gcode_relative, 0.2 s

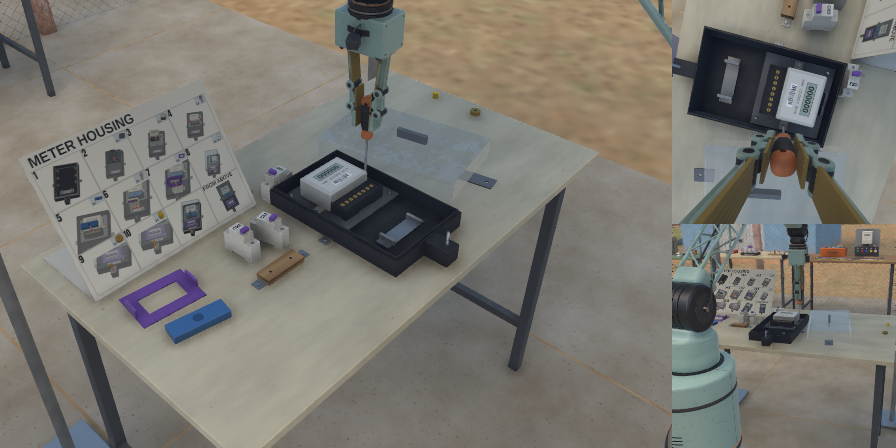R 937 -86 189, 0 0 -100, 99 11 0, 31. Camera 82 963 966, 52 -58 -62, -74 -67 0

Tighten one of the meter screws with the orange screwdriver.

G91 G1 X-0.5 Y0.7 Z-0.1 A0.0 B0.0 C17.4 S22.2
